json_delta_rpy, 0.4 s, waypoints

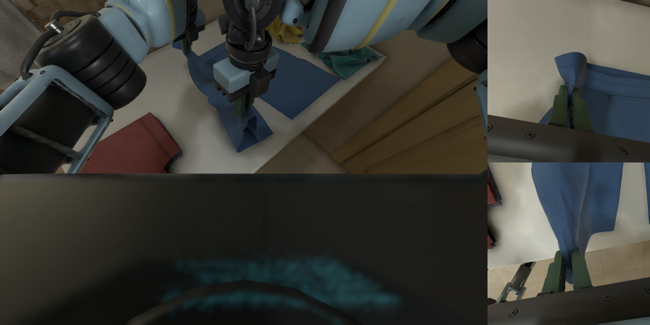R 428 2 951, -6 6 -100, 65 -76 -8, 11. L 749 200 880, 26 29 -92, 65 -76 -6, 6. Base. Head 0 69. Camera 177 3 1258, 37 0 -93, 0 -100 0

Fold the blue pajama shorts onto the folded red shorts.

{"right": {"position": {"x": 2.0, "y": -2.1, "z": -0.9}, "rotation": {"roll": 0.1, "pitch": 0.2, "yaw": 0.0}, "grip": 0.05}, "left": {"position": {"x": 1.7, "y": -2.0, "z": -1.1}, "rotation": {"roll": 0.1, "pitch": 0.1, "yaw": 0.0}, "grip": 0.07}, "base": {"forward": 42.6, "left": -47.9, "turn_left": 0.1}, "head": {"pan": -0.1, "tilt": -0.1}}
